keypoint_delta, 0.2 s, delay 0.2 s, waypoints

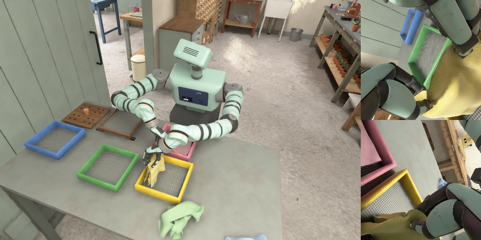R -60 723 667, -14 93 -33, 94 2 -33, 0, tips 13 34 104, 18 46 105, 3 46 105. L -92 723 575, -13 94 -32, 95 2 -33, 0, tips 13 -33 103, 17 -45 105, 3 -46 105. Base. Camera 858, 3 63 77, 100 -4 0

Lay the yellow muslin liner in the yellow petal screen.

R523518490492501506492502506t502511496i499491497m500496498 L524518491492502505492501505t501491497i500508497m500503498 B500499500
